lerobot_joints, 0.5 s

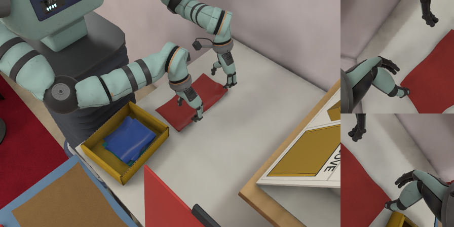R joints 64 6 -64 73 66 -102 104, 469 93 88, -24 -1 -97, 97 2 -24, 50, tips 12 8 104, 18 71 105, 4 70 105. L joints 22 33 -13 104 67 -109 54, 467 268 88, -24 2 -97, -96 11 24, 50, tips 12 -8 104, 18 -70 105, 3 -70 105. Torso joints 313. Base. Camera 773 -317 780, -40 43 -81, 74 67 -1
{"right_j1.pos": 64.4, "right_j2.pos": 6.0, "right_j3.pos": -63.9, "right_j4.pos": 72.9, "right_j5.pos": 66.2, "right_j6.pos": -101.7, "right_j7.pos": 103.8, "right_grip.pos": 62, "right_thumb_x.pos": 12.4, "right_thumb_y.pos": 8.0, "right_thumb_z.pos": 104.4, "right_index_x.pos": 17.8, "right_index_y.pos": 70.8, "right_index_z.pos": 105.4, "right_middle_x.pos": 3.8, "right_middle_y.pos": 70.3, "right_middle_z.pos": 105.5, "left_j1.pos": 22.4, "left_j2.pos": 33.3, "left_j3.pos": -13.0, "left_j4.pos": 104.0, "left_j5.pos": 66.6, "left_j6.pos": -108.8, "left_j7.pos": 53.9, "left_grip.pos": 62, "left_thumb_x.pos": 12.5, "left_thumb_y.pos": -8.1, "left_thumb_z.pos": 104.4, "left_index_x.pos": 17.9, "left_index_y.pos": -70.5, "left_index_z.pos": 105.2, "left_middle_x.pos": 3.4, "left_middle_y.pos": -70.3, "left_middle_z.pos": 105.0, "t1.pos": 313.5, "forward.pos": 0.0, "left.pos": 0.0, "turn_left.pos": 0.0}

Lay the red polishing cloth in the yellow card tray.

{"right_j1.pos": 62.0, "right_j2.pos": 9.2, "right_j3.pos": -66.5, "right_j4.pos": 81.3, "right_j5.pos": 62.5, "right_j6.pos": -92.8, "right_j7.pos": 89.2, "right_grip.pos": 62, "right_thumb_x.pos": 12.5, "right_thumb_y.pos": 7.9, "right_thumb_z.pos": 104.4, "right_index_x.pos": 17.8, "right_index_y.pos": 71.0, "right_index_z.pos": 105.4, "right_middle_x.pos": 3.8, "right_middle_y.pos": 70.4, "right_middle_z.pos": 105.4, "left_j1.pos": 21.2, "left_j2.pos": 35.4, "left_j3.pos": -13.0, "left_j4.pos": 103.1, "left_j5.pos": 71.9, "left_j6.pos": -99.6, "left_j7.pos": 32.1, "left_grip.pos": 61, "left_thumb_x.pos": 12.6, "left_thumb_y.pos": -7.8, "left_thumb_z.pos": 104.4, "left_index_x.pos": 17.9, "left_index_y.pos": -70.5, "left_index_z.pos": 105.1, "left_middle_x.pos": 3.5, "left_middle_y.pos": -70.4, "left_middle_z.pos": 105.0, "t1.pos": 313.5, "forward.pos": 0.2, "left.pos": 0.0, "turn_left.pos": 0.0}
